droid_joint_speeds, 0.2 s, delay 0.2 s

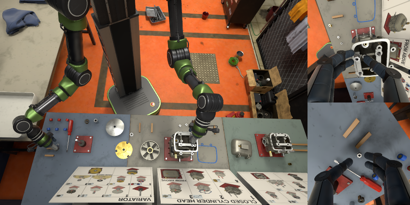R joints 67 11 82 40 -90 95, 324 -618 50, 0 0 -100, -94 -33 0, 25, tips 0 -22 145, 12 20 147, -12 20 147. L joints -14 31 86 19 -82 154, 667 41 252, 0 0 -100, 73 -69 0, 19, tips 0 19 145, 12 -18 147, -12 -17 146. Torso joints 712. Base. Camera 740 -253 1080, -34 23 -91, 48 88 4

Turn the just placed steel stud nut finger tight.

[0.00, 0.00, 0.00, 0.00, 0.00, 0.00, 0.79, 0.000, 0.000, 0.000, 0.000, 0.000, 0.000, 0.000, 0.000, 0.000, 0.00, 0.00, 0.00, 0.00, 0.00, 0.00, 0.92, 0.000, -0.005, 0.000, 0.000, 0.005, 0.000, 0.000, 0.005, 0.000, 0.000, 0.000, 0.000, 0.00]
